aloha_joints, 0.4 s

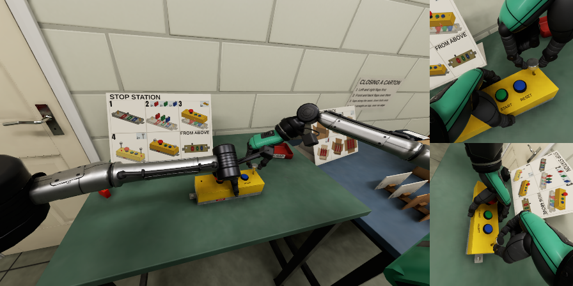R joints 84 88 -71 111 113 -64 -38, 450 -316 978, 1 0 -100, 54 84 1, 7, tips 16 32 124, 16 62 125, 6 45 63, -10 43 55, -22 42 50. L joints 97 -2 -95 90 51 -70 98, 449 -231 925, -4 -27 -96, -99 14 0, 70, tips 15 -3 124, 21 -88 125, 4 -89 125, -13 -87 122, -28 -94 107. Torso joints 227. Base. Camera 151 -34 1300, 78 -33 -53, -36 -93 5
[1.696, -0.040, -1.652, 1.578, 0.893, -1.226, 1.716, 0.73, 0.015, -0.003, 0.124, 0.021, -0.088, 0.125, 0.004, -0.089, 0.125, -0.013, -0.087, 0.122, -0.028, -0.094, 0.107, 1.471, 1.532, -1.237, 1.933, 1.977, -1.122, -0.671, 0.07, 0.016, 0.032, 0.124, 0.016, 0.062, 0.125, 0.006, 0.045, 0.063, -0.010, 0.043, 0.055, -0.022, 0.042, 0.050, 0.227, 0.000, 0.000, 0.000]

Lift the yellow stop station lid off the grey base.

[1.698, -0.033, -1.646, 1.585, 0.897, -1.226, 1.713, 0.56, 0.017, -0.043, 0.118, 0.021, -0.065, 0.123, 0.004, -0.079, 0.124, -0.013, -0.083, 0.122, -0.028, -0.086, 0.109, 1.471, 1.532, -1.237, 1.934, 1.978, -1.121, -0.670, 0.00, 0.018, 0.055, 0.115, 0.019, 0.039, 0.116, 0.006, 0.045, 0.063, -0.010, 0.044, 0.055, -0.021, 0.042, 0.051, 0.227, 0.000, 0.000, 0.000]
